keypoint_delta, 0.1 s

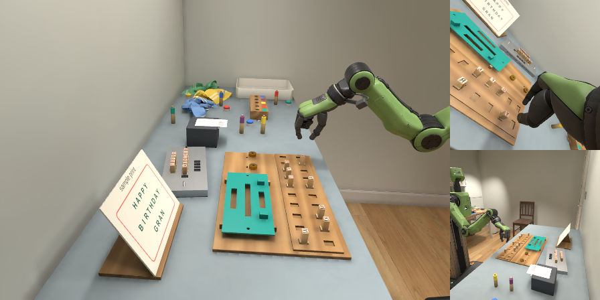R 259 368 904, -3 97 22, -100 -5 6, 11, tips 15 29 124, 15 65 126, 6 43 74, -10 40 66. Base. Camera 482, 1 42 91, 100 -3 0

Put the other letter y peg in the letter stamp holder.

R498525500506501500497500501t501498501i500501500m500500500r500500499 B500500500
